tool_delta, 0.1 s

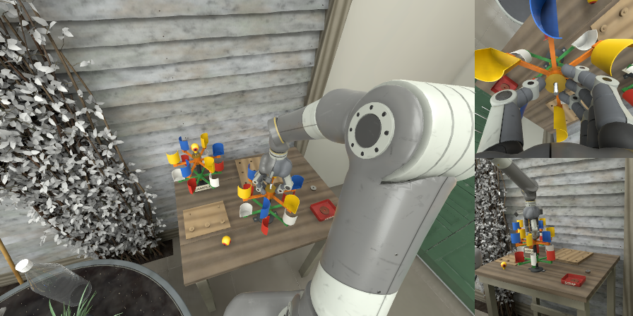R 137 620 501, 0 100 0, -89 0 45, 36, tips 0 -28 175, 30 22 176, 0 32 178, -30 22 176. Base. Camera 842, 0 68 74, 100 0 0

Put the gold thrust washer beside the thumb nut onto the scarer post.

R500500500500500499499t500499500i500501500m500501500r500501500
